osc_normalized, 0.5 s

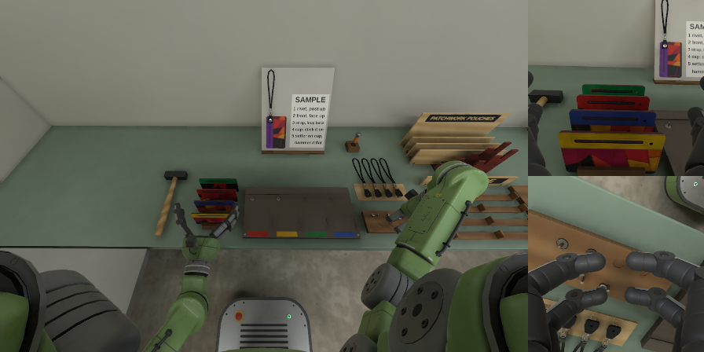R 378 -447 876, 0 1 -100, -38 92 1, 16, tips 18 -16 131, 18 16 131, -18 15 130, -18 -16 130. L 384 165 971, 100 0 0, 0 -100 0, 126, tips 18 84 140, 18 -83 141, -18 -83 141, -18 83 141. Base. Head 0 54. Camera 103 0 1529, 58 0 -81, 0 -100 0

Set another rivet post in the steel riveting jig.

[-0.048, -0.196, -0.127, 0.000, 0.000, 0.000, 0.75, 0.000, 0.000, 0.000, 0.000, 0.000, 0.000, 0.000, 0.000, 0.000, 0.000, 0.000, 0.000, 0.000, -0.002, 0.000, 0.000, 0.000, 0.000, -1.00, 0.000, 0.000, 0.000, 0.000, 0.000, 0.000, 0.000, 0.000, 0.000, 0.000, 0.000, 0.000, 0.000, 0.000, 0.000, 0.000, 0.000]
